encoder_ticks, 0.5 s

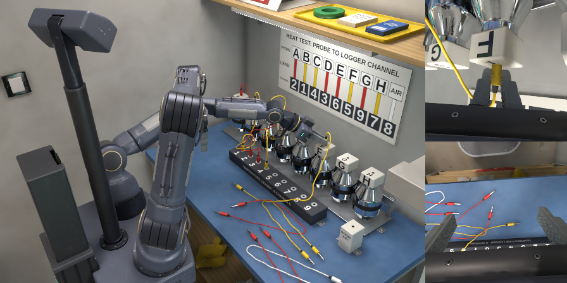R joints -49 20 5 94 -14 82 57, 308 32 345, 0 0 -100, 0 100 0, 110. L joints -5 75 44 43 -62 29 1, 782 -102 227, 67 -51 -55, 61 80 0, 13. Torso joints 512. Base. Camera -215 -931 1030, 44 72 -54, 83 -55 -5
1496,2279,2102,3118,1893,2985,2697,110,1986,2903,2547,2534,1346,2374,2062,13,512,0,0,2048

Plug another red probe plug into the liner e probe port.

1494,2277,2103,3117,1894,2988,2699,110,2027,2748,2512,2743,1318,2399,2200,25,511,0,0,2048
